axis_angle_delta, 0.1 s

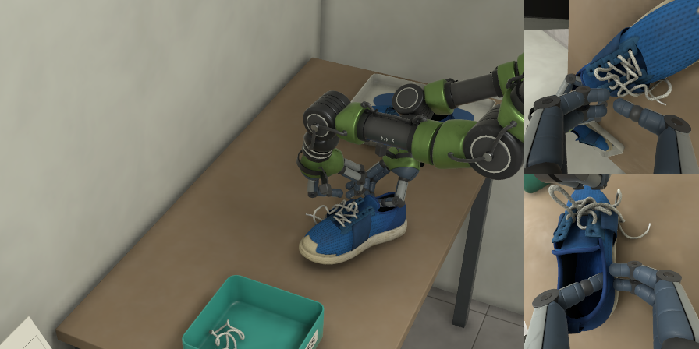R 486 17 55, 37 55 -75, 82 -57 -1, 1, tips 0 -11 128, 12 5 130, -12 8 131. L 521 79 112, -36 -38 -85, 83 28 -47, 5, tips 0 11 127, 12 -11 129, -12 -12 129. Base. Camera 23 1438 1213, 37 -72 -59, -89 -45 -1

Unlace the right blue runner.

right position: -0.3 -0.3 -0.7; rotation: 0.15 -0.89 0.43 1.2; gripper: 0.0; thumb: 0.0 1.5 -1.0; index: 0.0 -1.0 -0.6; middle: 0.0 -1.4 -0.9
left position: -0.6 -0.6 -1.7; rotation: -0.48 -0.11 -0.87 5.2; gripper: 0.9; thumb: 0.0 0.3 0.2; index: 0.0 -0.2 0.1; middle: 0.0 -0.1 0.1
base: 0.0 0.0 0.0
